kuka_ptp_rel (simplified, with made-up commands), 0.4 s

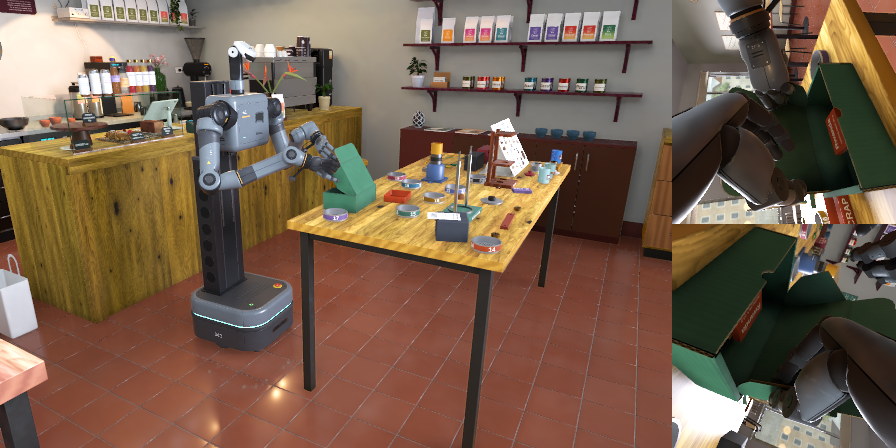R joints 11 29 -31 118 11 -41 -53, 614 -92 132, 90 -14 -42, 16 99 0, 0, tips 16 31 122, 23 44 122, 6 46 123, -14 64 120. L joints 2 21 -34 137 0 -62 -37, 517 75 172, 76 18 -62, -34 93 -15, 33, tips 17 -15 123, 25 -64 125, 6 -64 125, -14 -64 121. Torso joints 632. Base. Camera 1518 -1898 615, -43 85 -32, 89 45 0

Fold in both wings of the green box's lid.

R: PTP_REL {A1 0.00, A2 -0.01, A3 -0.01, A4 0.05, A5 -0.03, A6 -0.05, A7 0.01}
R: SET_ring({ring_x 0.2, ring_y -1.7, ring_z 0.0})
L: PTP_REL {A1 1.22, A2 -7.17, A3 -4.67, A4 -0.57, A5 -16.70, A6 -4.18, A7 25.22}
L: GRIP(17.3)
L: SET_thumb({thumb_x 0.0, thumb_y -11.0, thumb_z 0.1})
L: SET_index({index_x -0.1, index_y 3.7, index_z 0.1})
L: SET_middle({middle_x 0.0, middle_y 2.7, middle_z 0.5})
L: SET_ring({ring_x 0.1, ring_y 1.9, ring_z 0.1})
